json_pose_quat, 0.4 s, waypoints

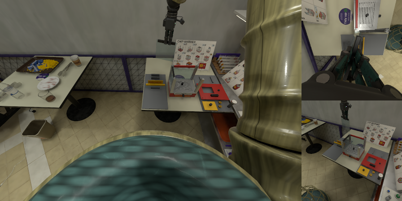R 924 -118 413, 2 2 -100, -95 32 -1, 11. Base. Camera 123 1 768, 58 1 -81, 1 -100 0
{"arm": {"position": [0.924, -0.118, 0.413], "rotation": [0.013, -0.583, 0.812, 0.003], "gripper": 0.011}, "base": [0.000, 0.000, 0.000]}

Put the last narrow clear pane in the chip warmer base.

{"arm": {"position": [0.876, -0.219, 0.441], "rotation": [0.018, -0.385, 0.923, 0.007], "gripper": 0.000}}
